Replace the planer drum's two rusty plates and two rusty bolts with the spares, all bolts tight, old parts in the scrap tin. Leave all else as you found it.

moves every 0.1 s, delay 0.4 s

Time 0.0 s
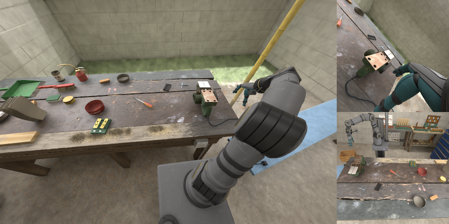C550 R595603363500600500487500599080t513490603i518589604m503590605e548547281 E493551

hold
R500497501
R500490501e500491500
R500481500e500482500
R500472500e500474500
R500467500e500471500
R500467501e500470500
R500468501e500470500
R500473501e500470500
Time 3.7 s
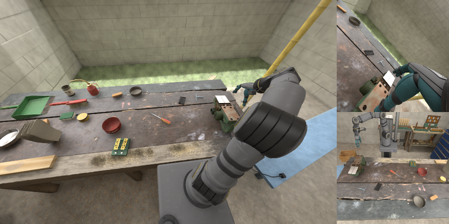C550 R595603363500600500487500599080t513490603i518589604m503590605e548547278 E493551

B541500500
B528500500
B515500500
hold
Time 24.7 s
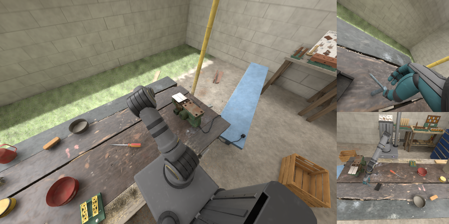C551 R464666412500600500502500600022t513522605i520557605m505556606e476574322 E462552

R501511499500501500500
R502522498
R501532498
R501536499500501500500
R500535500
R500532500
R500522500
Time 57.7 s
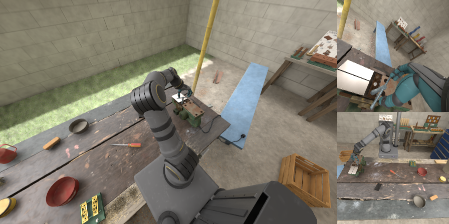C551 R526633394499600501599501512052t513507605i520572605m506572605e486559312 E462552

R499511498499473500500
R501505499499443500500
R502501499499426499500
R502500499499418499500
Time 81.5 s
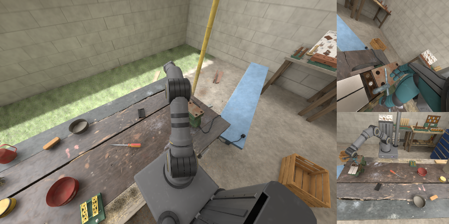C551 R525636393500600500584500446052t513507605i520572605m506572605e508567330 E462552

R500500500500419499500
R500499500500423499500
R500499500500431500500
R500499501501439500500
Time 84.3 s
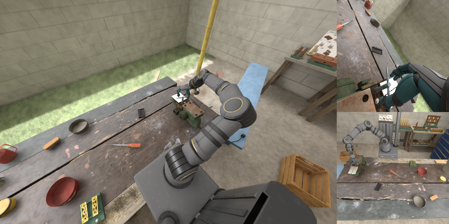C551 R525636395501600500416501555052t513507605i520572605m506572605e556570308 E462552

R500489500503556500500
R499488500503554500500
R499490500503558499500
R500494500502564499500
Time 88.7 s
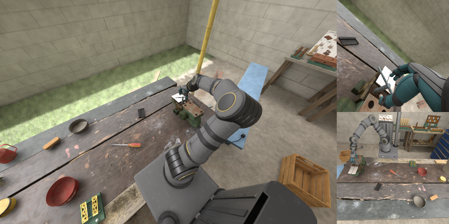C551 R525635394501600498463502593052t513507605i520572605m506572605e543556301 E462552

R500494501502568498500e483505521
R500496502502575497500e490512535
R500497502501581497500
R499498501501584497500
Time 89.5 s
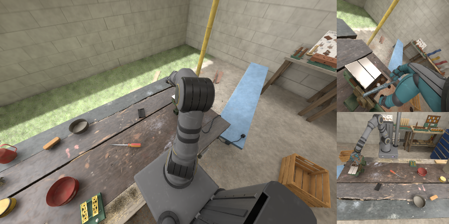C551 R525633394498600499584502554052t513507605i520572605m506572605e516550308 E462552

R497514499498536499500
R498512499
hold
R499503500
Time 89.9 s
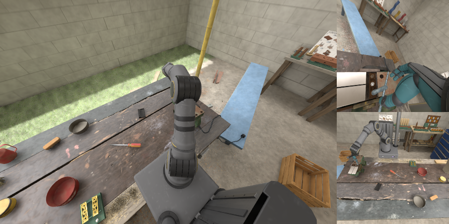C551 R525633394499600502595502469052t513507605i520572605m506572605e513561325 E462552

hold
hold
hold
R501500500500476500500e504484486
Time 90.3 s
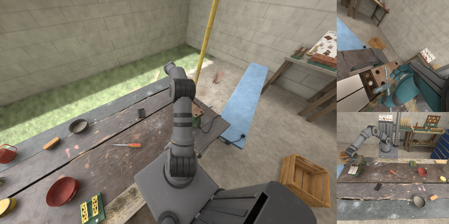C551 R524636393500600500581500441052t513507605i520572605m506572605e512569332 E462552

R502500500500451500500
R502499499500429500500
R502499499500420499500
R501499499500416499500
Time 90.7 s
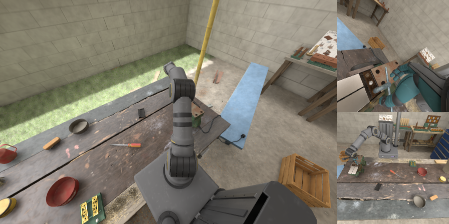C551 R524637393500600500581500441052t513507605i520572605m506572605e512569332 E462552

R501499500500416499500
R500499500500418500500
R500499500500421500500
R500499500500428500500
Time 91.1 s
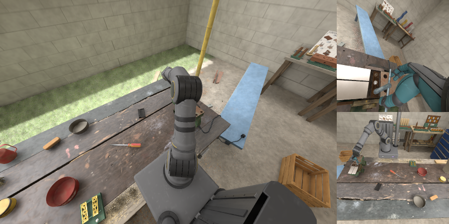C551 R525637394500600500600500505052t513507605i520572605m506572605e514559322 E462552

R501499501501435500500e525496479
R502499503502442500500
R503499504502444500500
R502498505502442501500
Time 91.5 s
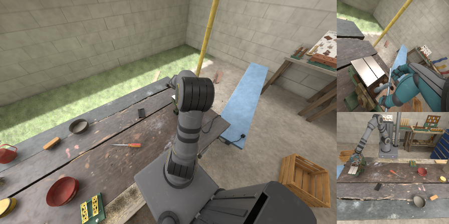C551 R525637394499600498561502579052t513507605i520572605m506572605e516550307 E462552

R501495506502438502500e596541496
R501492506502431503500
R502491505503425503500
R502493504502420503500
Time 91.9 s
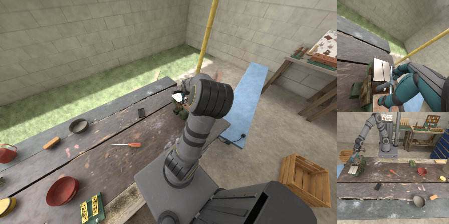C551 R525638393501600497503503600052t513507605i520572605m506572605e525549302 E462552

R502496503501419503500
R501500502500437503500
R501501500500464502500
R501501499499504502500
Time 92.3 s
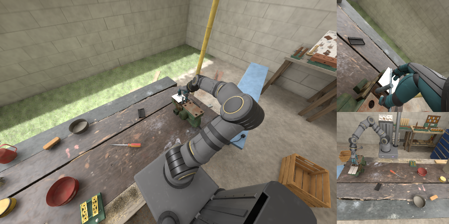C551 R524637395502600499436502577052t513507605i520572605m506572605e552563303 E462552

R501498499499540501500
R501496498499565500500
R501493498500578501500
R501494497500580501500
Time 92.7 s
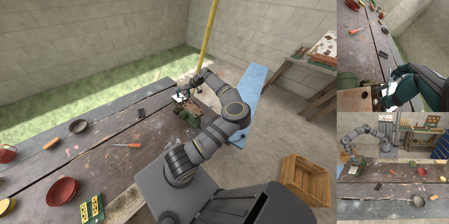C551 R525636395501600501404500526052t513507605i520572605m506572605e561581313 E462552

R501495497501579501500
R501494497501574500500
R501491498502568500500
R501487499503562500500
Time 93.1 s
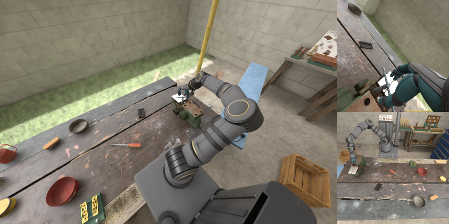C551 R525635395501600499436501577052t513507605i520572605m506572605e558569305 E462552

R500487500504562500500
R500490501503566499500e474501512
R500494502502572498500
R500496502502578497500
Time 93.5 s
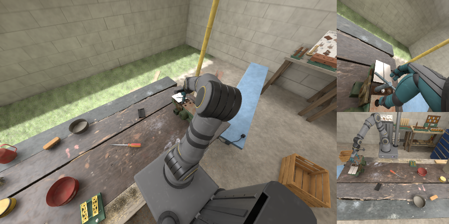C551 R526635393500600497507503600052t513507605i520572605m506572605e530550301 E462552

R500497502501582497500
R498498501500585497500
R497500500499586498500
R496502499499586498500e494548562
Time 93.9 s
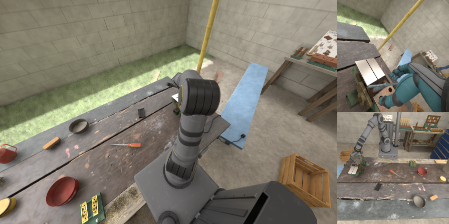C551 R525633393497600498568503573052t513507605i520572605m506572605e518548303 E462552

R495506499498576498500
R496511499498553498500
R497514499498520499500
R500511499499481499500
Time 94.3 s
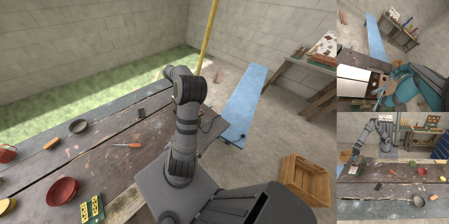C551 R525632394498600501600502495052t513507605i520572605m506572605e516556318 E462552

R501506499499449500500
R502502499500429500500
R502500499500419500500e508456445
R501499499500416499500
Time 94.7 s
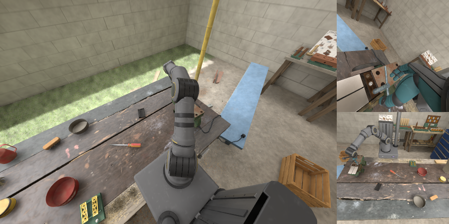C551 R524635394500600501584500446052t513507605i520572605m506572605e515568331 E462552

R501499499500415499500
R500500499500416499500
R500500500500419500500
R500500500500427500500
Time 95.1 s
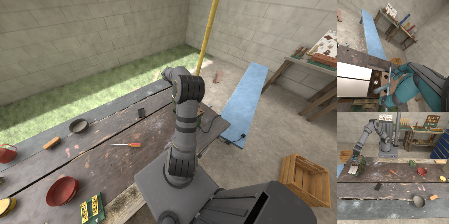C551 R525636394499600500599501512052t513507605i520572605m506572605e515558321 E462552

R501499502501435500500e531499482
R502499504502440500500
R502498505502439500500
R502495506503435501500e598541494
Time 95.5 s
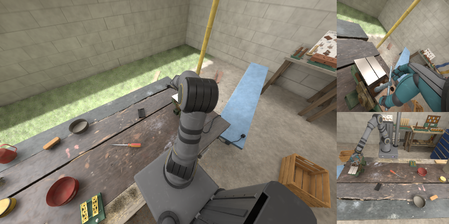C551 R525637394499600498555502583052t513507605i520572605m506572605e518549305 E462552

R501492506503429502500e607563499
R502490506503424503500
R503491505502419503500
R502495504501418503500
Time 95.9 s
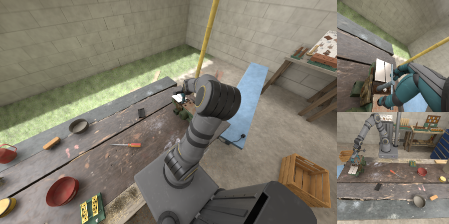C551 R525638393502600496493504600052t513507605i520572605m506572605e530550302 E462552

R501499502500433503500
R500502500500456503500
hold
hold
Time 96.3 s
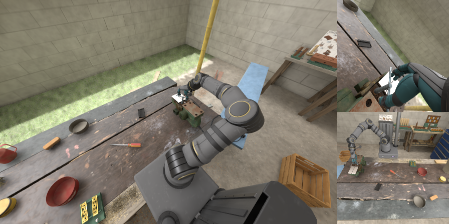C551 R525636395503600499424502565052t513507605i520572605m506572605e558569304 E462552

hold
hold
R500499500500525500500
R501498500500550500500
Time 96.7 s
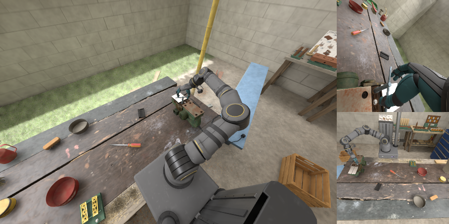C551 R525636395500600501403500523052t513507605i520572605m506572605e563584314 E462552

R501495498500571500500
R501493497500580501500
R500493497500583501500
R501495497500584501500
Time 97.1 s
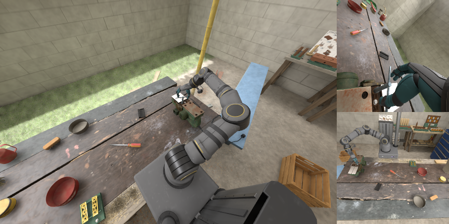C551 R525636395500600501405500531052t513507605i520572605m506572605e563584314 E462552

R502494497501578500500
R502490498503571500500
R501486500504566499500
R500486500504567499500e461494506
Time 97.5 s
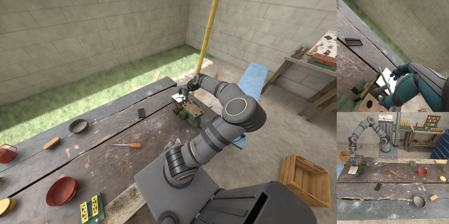C551 R525635395501600498457502590052t513507605i520572605m506572605e554563302 E462552

R500490501503572498500
R501493502503577497500
R500496502502582497500
R499497501501584497500
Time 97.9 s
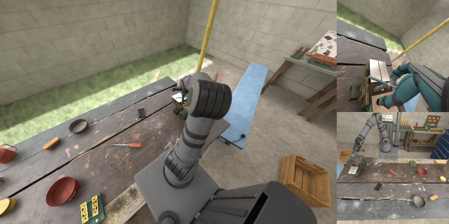C551 R525634393499600497529503596052t513507605i520572605m506572605e524548301 E462552

R497499500500586497500
R496501500499586498500e493546562
R495504499499583498500e495551559
R496510499498563498500
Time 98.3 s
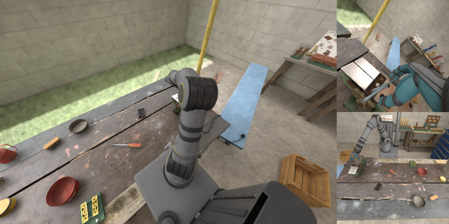C551 R525632394498600500588502547052t513507605i520572605m506572605e519550308 E462552

R497514498498536499500
R499513499499495499500
R501508499500460499500
R502503499500435500500
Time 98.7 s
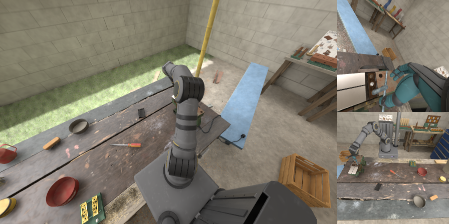C551 R525632394499600502592502462052t513507605i520572605m506572605e517562325 E462552

R502500499500422500500
R501499499499417499500e508459443
R501499499500415499500
R501500499500414499500
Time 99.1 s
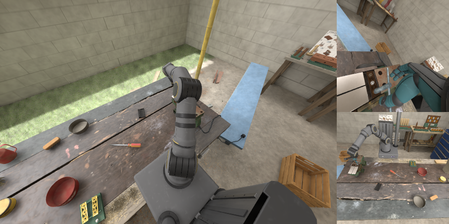C551 R525636394500600501593500463052t513507605i520572605m506572605e516566329 E462552

R500500500500415499500
R500500500500421500500
R501499501501429500500e529497478
R502499503502435500500
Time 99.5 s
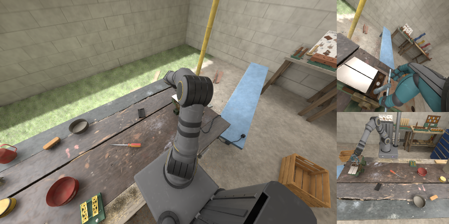C551 R526636394499600500589501546052t513507605i520572605m506572605e518554314 E462552

R502498505502435500500
R502496506503431501500e605548494
R501492507503425502500
R502489506503420503500
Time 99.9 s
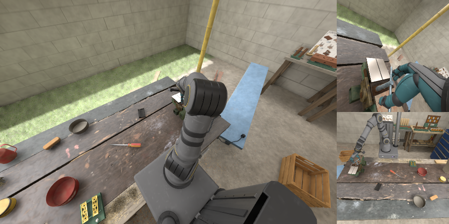C551 R525637393500600497527503596052t513507605i520572605m506572605e522549302 E462552

R503491505503417503500
R502495503501418503500
R501500502500435503500
R500502500499460503500
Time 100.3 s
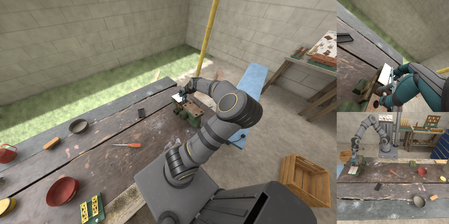C551 R524638394502600497456503590052t513507605i520572605m506572605e547558302 E462552

R500501499499500502500
R501499499500536501500e502476472
R502496498500563500500
R501494498500577501500
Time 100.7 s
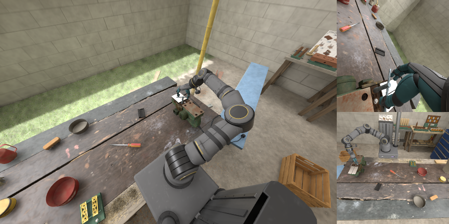C551 R525636395502600501405501533052t513507605i520572605m506572605e563582311 E462552

R500493497500582501500
R500494497500583501500
R501494497501579501500
R502492498503573500500
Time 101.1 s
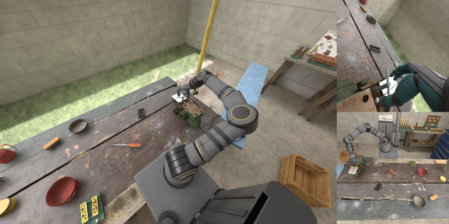C551 R525635395502600500420501560052t513507605i520572605m506572605e563579308 E462552

R501487499504569500500
R501486500504570499500
R500489501504573499500e475501518
R500493502503578498500
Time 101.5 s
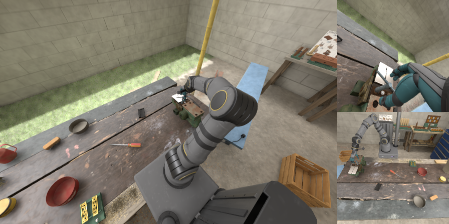C551 R525635394501600496491504600052t513507605i520572605m506572605e541554300 E462552

R500495502503582497500
R499497501501585497500
R497498500500586497500
R496501500499586498500e493546563
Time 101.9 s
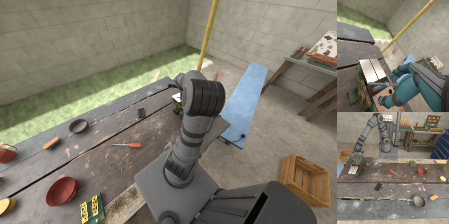C551 R525633393498600497559503580052t513507605i520572605m506572605e521548302 E462552

R495504500499584498500e494552560
R496509499498566498500
R497514498498541499500
R498513498
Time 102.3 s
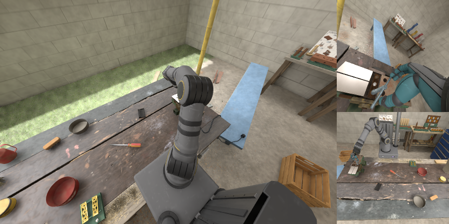C551 R525632394498600501600502506052t513507605i520572605m506572605e519555316 E462552

hold
R499504500500503500500
R500501500
hold
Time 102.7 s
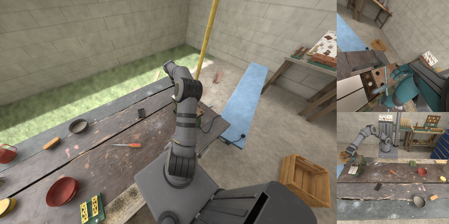C551 R524634393500600500583500444052t513507605i520572605m506572605e517568331 E462552

hold
R501500500500475500500
R502500500500450500500
R502499500500429499500e505457455
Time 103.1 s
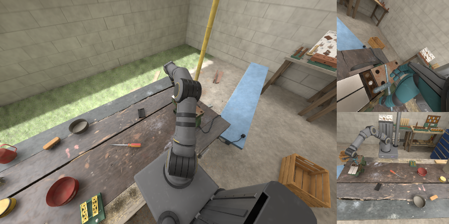C551 R524636393500600500581500441052t513507605i520572605m506572605e517570332 E462552

R502499499500420499500
R502499499500417499500
R501499500500415499500
R500499500500415499500
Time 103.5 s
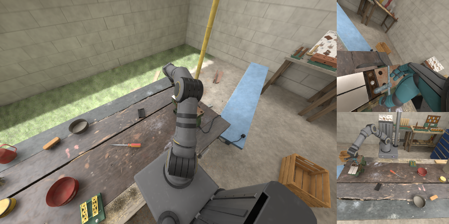C551 R525636394499600501593501464052t513507605i520572605m506572605e518566329 E462552

R500500500500416500500e510480454
R500500500500422500500
R501500501501429500500
R502499503502433500500e559511486
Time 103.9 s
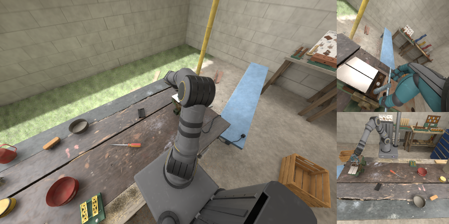C551 R526636394499600500588500548052t513507605i520572605m506572605e520553314 E462552

R502498505502431500500
R502494506503426501500
R502490507503422503500
R503489506503418504500
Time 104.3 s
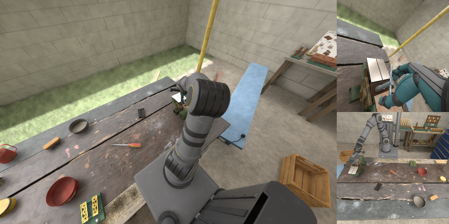C551 R525637393500600497525503597052t513507605i520572605m506572605e524549302 E462552

R503493505502417504500
R502498503501421503500
R500501501500442503500
R499502499499471503500
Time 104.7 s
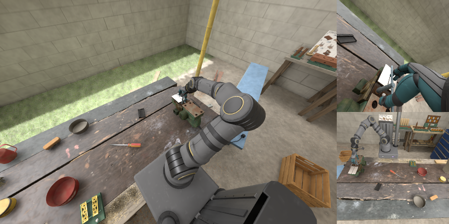C551 R524637394503600498451503587052t513507605i520572605m506572605e551561301 E462552

R500501499499512502500e504498491
R501498499499545501500
R501495498500568500500
R501493497500579501500
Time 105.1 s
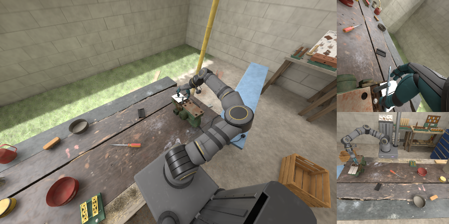C551 R525636395501600501405501530052t513507605i520572605m506572605e564585312 E462552

R500493497500582501500
R500495496500582501500
R501495497501578500500
R501491498503575500500
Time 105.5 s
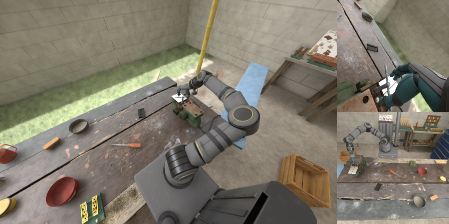C551 R525635395502600500424501565052t513507605i520572605m506572605e564580307 E462552

R501487500504574499500
R501486501505576499500e458495513
R501489502504579498500e481507527
R501493502503583497500e493517542
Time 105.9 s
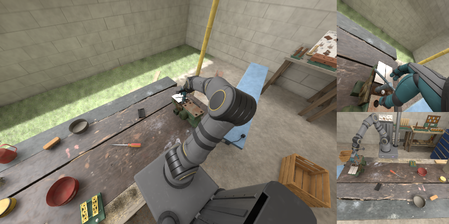C551 R525636394501600496497504600052t513507605i520572605m506572605e540553300 E462552

R499496502502585497500e496526554
R498498501501586497500e495535560
R497500500500586498500
R496503499499586498500
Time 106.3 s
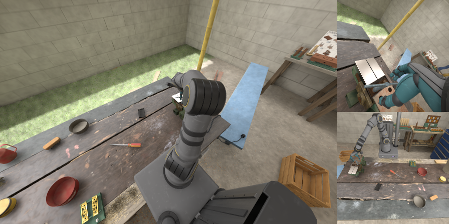C551 R525633393498600498568503573052t513507605i520572605m506572605e522549303 E462552

R495506499498574498500
R496512498498551499500
R497514499498516499500
R500511499499477499500e504489490
